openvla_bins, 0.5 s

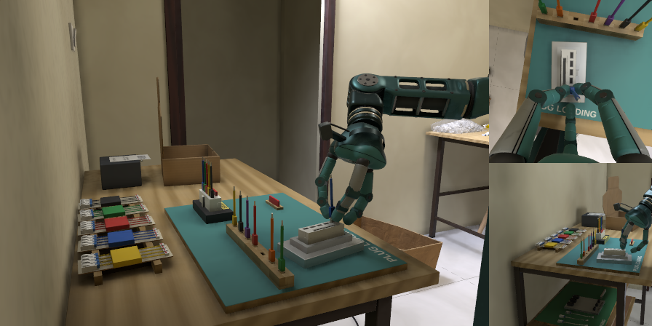R 161 86 669, -34 94 -1, -7 -2 100, 20, tips 0 -8 153, 11 6 154, -30 17 152. Base. Camera 302, -1 -98 -21

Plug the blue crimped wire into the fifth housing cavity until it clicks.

127 127 127 155 150 81 9 128 128 128 128 128 128 128 128 128 128 128 128
